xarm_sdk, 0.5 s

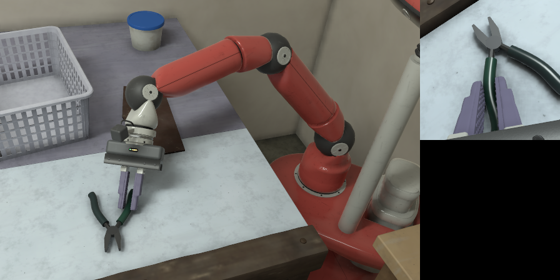R 380 598 19, -24 67 -70, 94 33 -1, 14. Camera 35 1073 699, 28 -71 -65, -90 -43 8
arm.set_servo_cartesian([380.2, 598.2, 19.4, -179.4, -45.7, 108.7])
arm.set_gripper_position(108)

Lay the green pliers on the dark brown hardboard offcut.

arm.set_servo_cartesian([409.6, 518.8, 72.2, -179.6, -45.9, 108.8])
arm.set_gripper_position(0)
